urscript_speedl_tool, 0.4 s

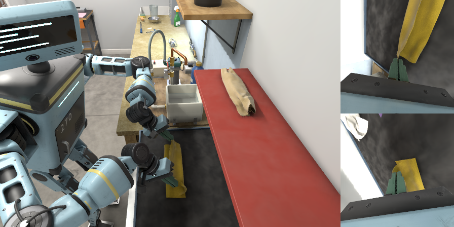R 17 684 369, 61 79 -7, -78 62 8, 2. L 2 680 590, 63 78 4, -78 63 -5, 2. Base. Camera 746, 0 67 74, 100 0 0

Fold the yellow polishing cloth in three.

speedl(in_tool([0.007, 0.054, 0.001, 0.15, 0.00, 0.00]), a=5) # right
rq_move(254) # right
speedl(in_tool([0.000, 0.055, 0.000, 0.15, 0.00, 0.00]), a=5) # left
rq_move(255) # left
set_base([0.000, 0.000, 0.000])
